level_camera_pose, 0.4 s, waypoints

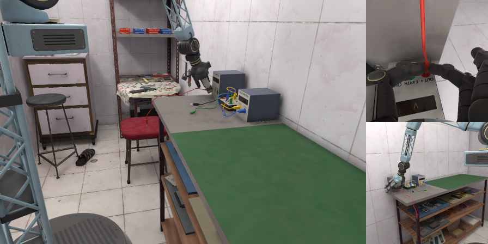R 148 350 1374, 42 86 29, -24 -20 95, 5, tips 0 -17 157, 30 95 176, 0 12 159, -30 94 177. Camera 1242, 1 37 93, 100 -2 0
R537587593542586529476480595005t500500500i500500500m500500500r500500500

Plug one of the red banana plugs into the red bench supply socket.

R538587593542586529476479595000t500511494i500499501m500480488r500499500
